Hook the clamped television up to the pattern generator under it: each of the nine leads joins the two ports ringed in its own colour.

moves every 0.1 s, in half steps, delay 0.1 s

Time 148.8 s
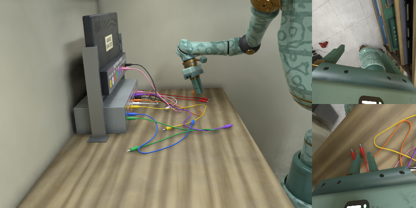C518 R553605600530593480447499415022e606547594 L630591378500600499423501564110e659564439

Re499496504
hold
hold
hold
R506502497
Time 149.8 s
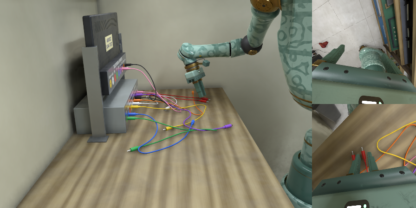C518 R556608599532593481447500415022e609548593 L630591378500600499423501564110e659564439

R508526497
R504524497
R500516500
R498508502
R493502507
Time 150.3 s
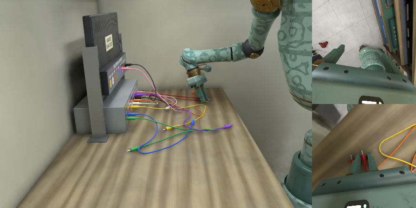C518 R557614598532593480447500415022e609551590 L630591378500600499423501564110e659564439

R488502510
R485502509
R491502506
R494502503500500500478
hold
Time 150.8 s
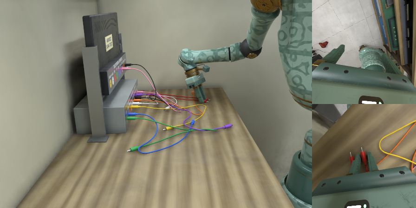C518 R556614599532593480447500415022e607551591 L630591378500600499424501564110e659564439

hold
hold
hold
hold
R495480497
R490454491502506500500
